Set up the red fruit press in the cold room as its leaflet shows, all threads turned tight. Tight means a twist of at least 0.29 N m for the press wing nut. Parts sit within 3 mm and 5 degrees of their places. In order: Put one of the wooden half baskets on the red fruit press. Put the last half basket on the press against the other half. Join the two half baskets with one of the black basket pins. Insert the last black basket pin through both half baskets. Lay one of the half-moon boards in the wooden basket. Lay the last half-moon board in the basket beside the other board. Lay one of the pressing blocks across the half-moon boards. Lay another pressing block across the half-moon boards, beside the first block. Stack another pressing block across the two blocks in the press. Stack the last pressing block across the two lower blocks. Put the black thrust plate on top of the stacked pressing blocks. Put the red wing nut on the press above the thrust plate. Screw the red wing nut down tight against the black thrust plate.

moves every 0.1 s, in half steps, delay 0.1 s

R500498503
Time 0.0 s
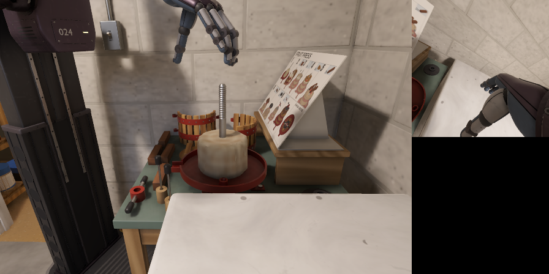C523 R499506350500600500590500456081t513490603i518589604m503590605r489590602l476588586e416459331

B500500503
B501500512
B503499524
R501500504 B504499535
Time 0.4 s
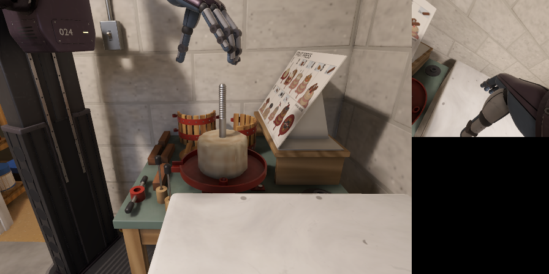C523 R502505354500600500591500460081t513490603i518589604m503590605r489590602l476588586e420459332

B505499546
B507499555
B508499563
B508499569
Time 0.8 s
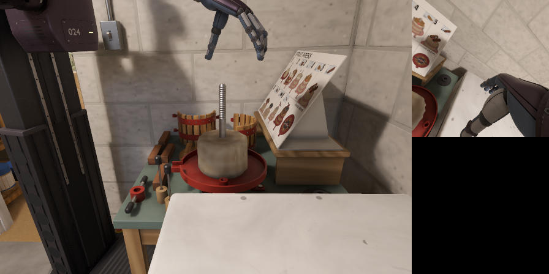C523 R518506373500600500597500475081t513490603i518589604m503590605r489590602l476588586e440459338

B508498574
B508498576
B509499576
B509499576
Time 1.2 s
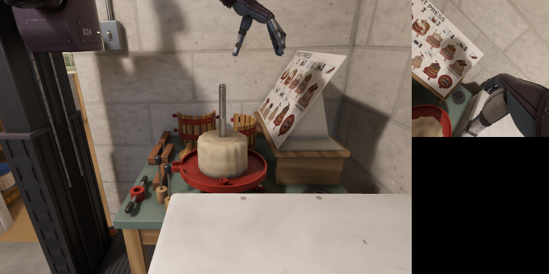C523 R535506408500600500600500500081t513490603i518589604m503590605r489590602l476588586e466459353

B509499574
B508499569
B507499563
B506498554
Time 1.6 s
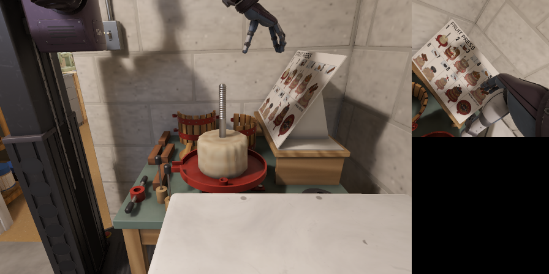C523 R542506438500600500598500521081t513490603i518589604m503590605r489590602l476588586e486459370

B505499545
B504499533
B503499523
B501500511
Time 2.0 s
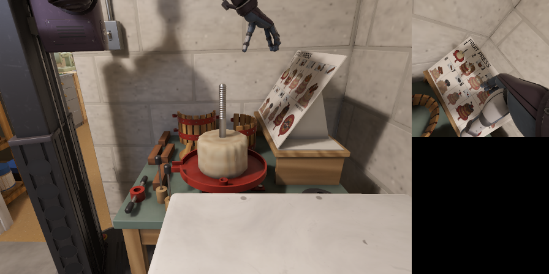C523 R543506451500600500596500529081t513490603i518589604m503590605r489590602l476588586e495459381

hold
hold
hold
hold
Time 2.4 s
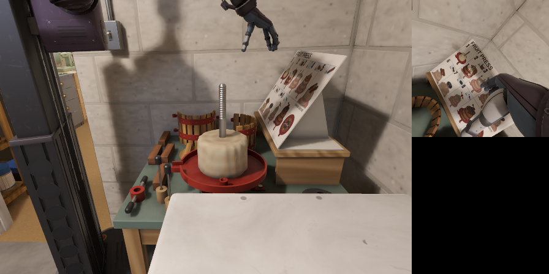C523 R543506452500600500596500530081t513490603i518589604m503590605r489590602l476588586e495459381

hold
hold
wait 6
R495498503
hold
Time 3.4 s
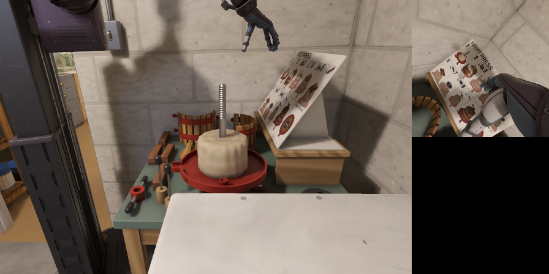C523 R543506452500600500595500530081t513490603i518589604m503590605r489590602l476588586e495459382

hold
hold
R499510508500506497500t500511501i500488501m500488500r500488500l500491504
R500522517501512494500
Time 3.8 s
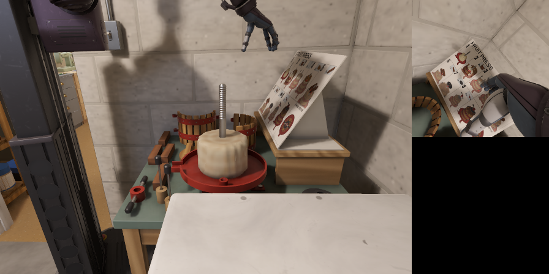C523 R543506453501600500596499528081t513491604i518587605m503588605r489588602l476586587e495459382

R500530524501514494500t500512501i500487500m500488500r500489500l500492504
R501532526501516494500t500511500i500490500m500488500r500489500l501492503
R502534528500518493500t500512500i500488500m500488500r500488500l501482502
R502536528501518492500t500511500i500488500m500488500r500489500l500485501
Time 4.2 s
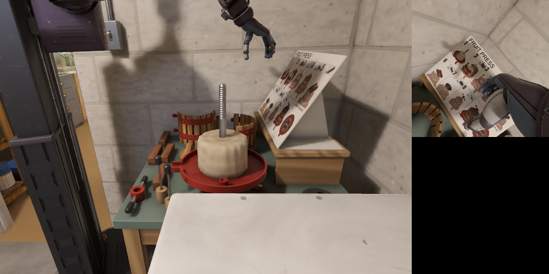C523 R544514458506600501599494515047t513509605i518568606m503569605r490569602l477568592e497463389

R502540528501518492500t500511500i500488500m500488500r500488500l500489500e508510539
R501542526501518492500t500510500i500495500m500495500r500495500e507502541
R501542526500518493500t500508500i500495500m500495500r500495500l500497500e506500547
R502544523501516494500t500503500m500496500r500496500e505504545
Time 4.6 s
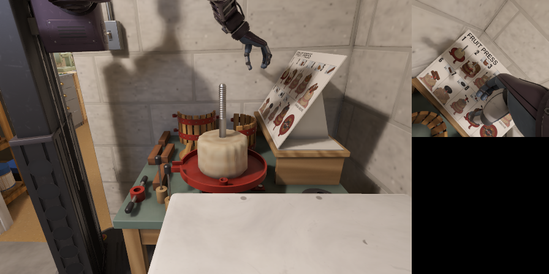C523 R545523463510599500599490503029t513519605i518560605m503561605r490562602l477561592e499465398

R501546519499512496500t500501500m500498500e504516537
R501548512500506497500t501509498i500494499m500496499e501526526
R499552508500504497500t500501500i500499500m500499500
R497552507500504497500i500501500
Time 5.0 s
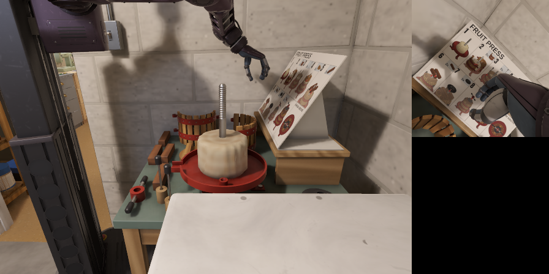C523 R546533466513599500599487497019t513524604i518555605m503557605r490558602l477560592e499469405

R496552505
R498550504499502498500
R498550504
R498550504
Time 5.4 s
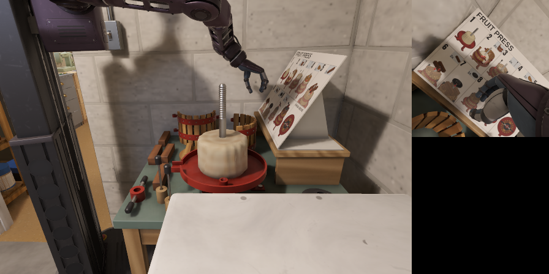C523 R546545467513599499599487495024t513521605i518558605m503557605r490558602l477560592e498477408

R497550502e495530513
R497548502502502499500e494528512
R497546502e493538515
R497546502
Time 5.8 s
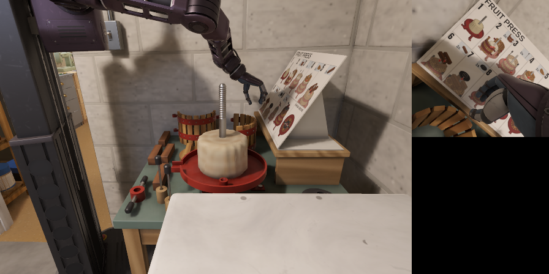C523 R546557467513599500599487494024t513521605i518558605m503557605r490558602l477560592e497484410

R497546502
R498542501
R497526502
hold
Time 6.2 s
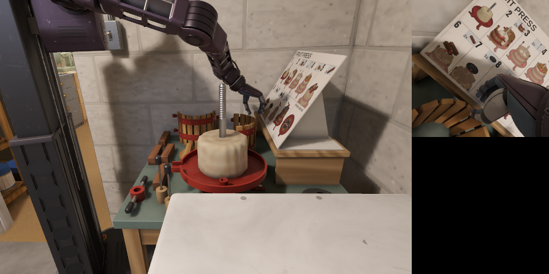C523 R546564467514599500599487494024t513521605i518558605m503557605r490558602l477560592e495490413

hold
R497498500
hold
hold
hold
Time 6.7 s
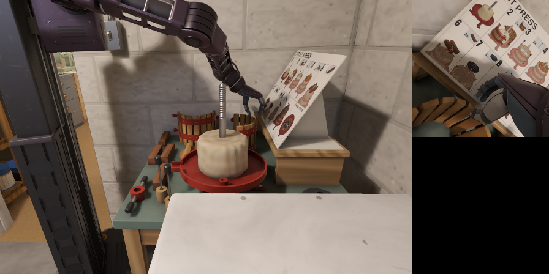C523 R546564467514599500599486494024t513521605i518558605m503557605r490558602l477560592e495490413

R500518500
R500536497
R500542497497500500500
R500536497
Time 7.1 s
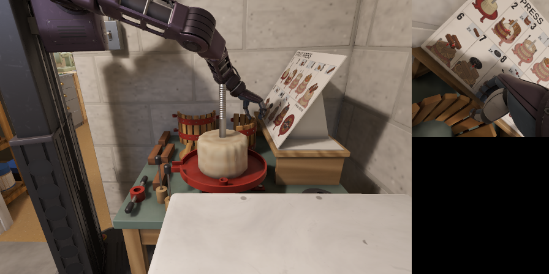C523 R546571466514599499599486495024t513521605i518558605m503557605r490558602l477560592e493494415

R499522498
hold
hold
hold
Rt500506500i500495500m500495500r500494500l500495500
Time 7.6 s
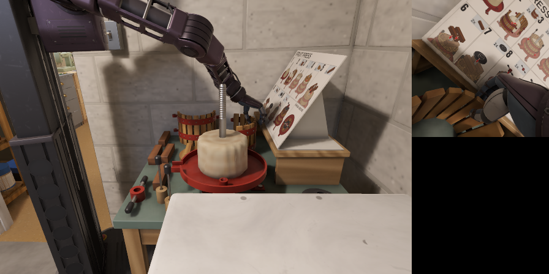C523 R547573466514599499599486494024t513521605i518558605m503557605r490558602l477560592e492496416

hold
Ri500495500m500494500r500494500l500495500
Rt500505500i500495500m500494500r500494500l500495500
Rt500505500i500495500m500495500l500495500
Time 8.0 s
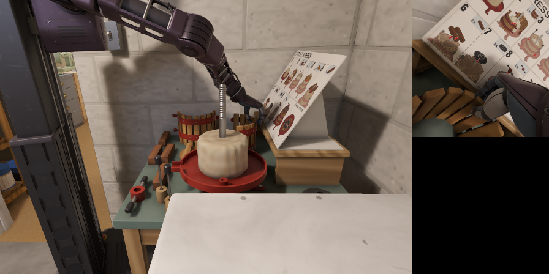C523 R547573466514599499599486494012t513527605i518552605m503551606r490551603l477554592e492496416

Rt500503499i500498499m500499499l500495500
Rt501512496i500494498m500497498r500497500l500495500
Rt502520491i499490496m500495497
R491500501
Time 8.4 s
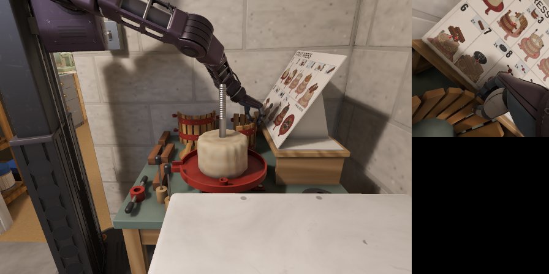C523 R546573466514599499599486494007t513531604i518551605m503550605r489547603l476548592e492496416

R482498503t502519491i499490496m500494497e502496496
R475498503i500489496r501495498e503494493
R470498502i500488495m501493497e503496490
R471498503t502519492i500486495m501492497l501499500e501498492
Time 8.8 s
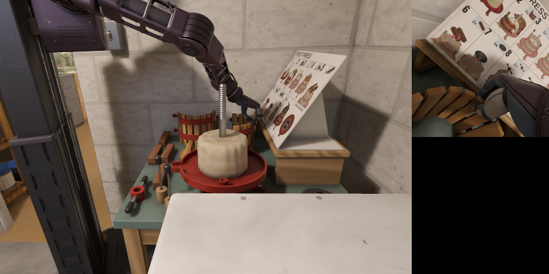C523 R542573466514599499599486495007t513531603i518551605m503550605r490546602l476548592e493496414

R472498502t502520491e501498494
R480498502i499487495
R488498501r500498499
Rt501520492i498488496m500494498
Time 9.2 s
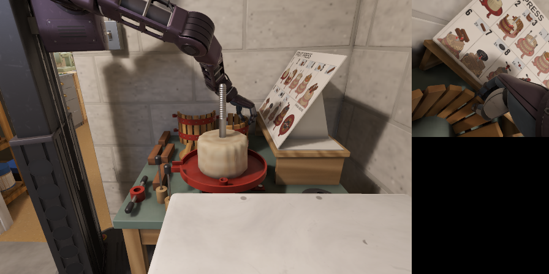C523 R539573466514599499599486494006t514531603i518550605m503549605r490545602l477547592e493495413

hold
Rt501519493i499489496m501495498
Rt500510497i500494498m501498499r500499500
Rt500500499i501500500m500500499r500501500
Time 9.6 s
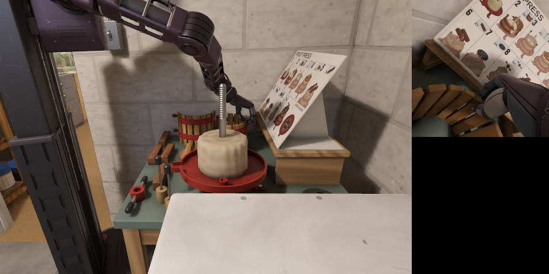C523 R538573466514599499599486494006t514530604i518550605m504548605r490545602l477547592e493495413

Rt500498500i500502500m500502500r500502500l500502500
Rt500496499i500504500m499505500r500504500l500505500
Rt500491500i500510500m500510501r500511500l500513500
Rt499490500i500508500l500509500
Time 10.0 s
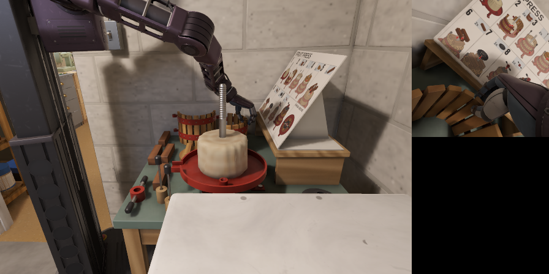C523 R539573466514599499599486494020t514523604i518556605m503555605r490552602l477554592e493495413

Rt499493500m500506500r500508500l500507500
Rt499497500r500506500l500505500
Rm500501500
Rt500501500r500503500
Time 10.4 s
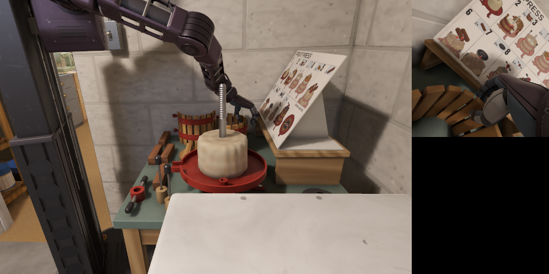C523 R539573466514599499599486494028t513518604i518560605m503559605r490559602l477561592e493495413

hold
hold
R500500503501500509500
R500502503503500518500
R501504502502502528500
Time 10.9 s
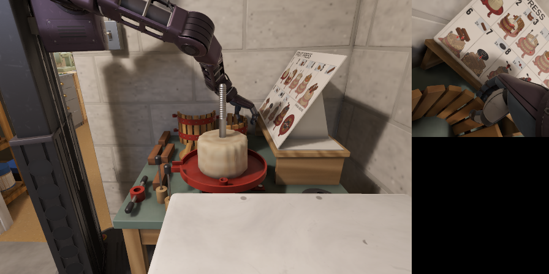C523 R539573466509600499599491494028t513519604i518560605m503559605r490560602l477561592e493495413

R503504500502504535500
R503506500502504538500
R501508502504502537500
R500512503503502529500
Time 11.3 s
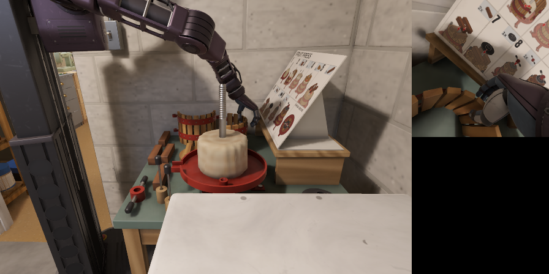C523 R539575466484599501598516492028t513519604i518560605m503559605r490560602l477561592e493495416

R500512503503502522500
R498508501501500512500
hold
R497500500
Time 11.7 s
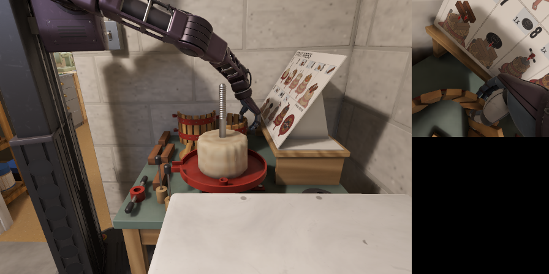C523 R538577467471596503595530492028t513519604i518560605m503559605r490560602l477561592e492496419

hold
hold
hold
Rt500504500i500495500m500495500r500495500l500496500
hold
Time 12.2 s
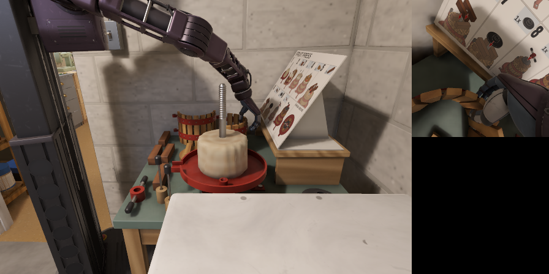C523 R538577466471596503595529492027t513519604i518560605m503559605r490560602l477561592e492496419

Rm500495500l500495500
Rt500503501i500495500m500495500r500495500l500495500
Rt500503501i500495500m500495500r500495500l500495500
Rt500503500i500495500m500495500l500494500
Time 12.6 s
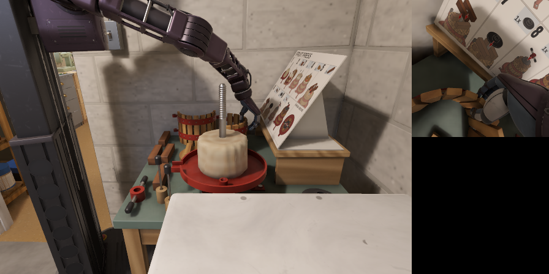C523 R538577467471596503595529492017t513524604i518553605m503553605r490554602l477555592e492496419

Rt500505500i500499500m500496500r500495500
Rt500506500i500501500m500500499r500497500
Rt500503500
Rt501510496i499493498m500496498r500495500l500495500
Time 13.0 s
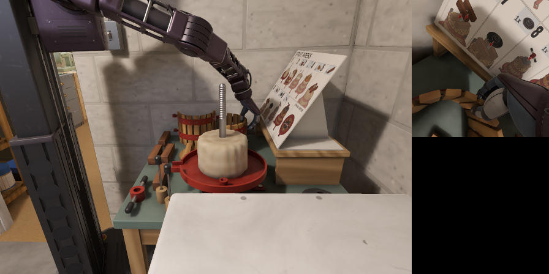C523 R538577467471596503595529492012t513527605i518553606m503551605r490548602l477550592e492496419

Rt502519492i499487496m501492498
Rt502524489i499484494m501490497
R498490501t502520492i500488496m501492497
R498478501
